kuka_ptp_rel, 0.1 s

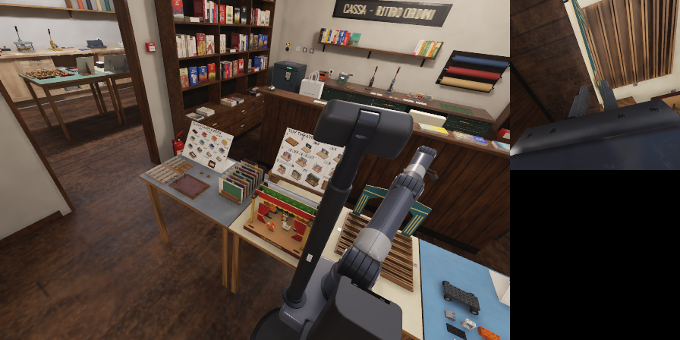R joints 12 66 15 0 99 78, 705 -135 285, 0 0 -100, -100 1 0, 24. Torso joints 582. Base. Camera -490 146 972, 72 38 -58, 52 -85 9

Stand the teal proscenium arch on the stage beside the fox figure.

PTP_REL {A1 -0.01, A2 -0.64, A3 2.97, A4 0.00, A5 -2.32, A6 0.00}
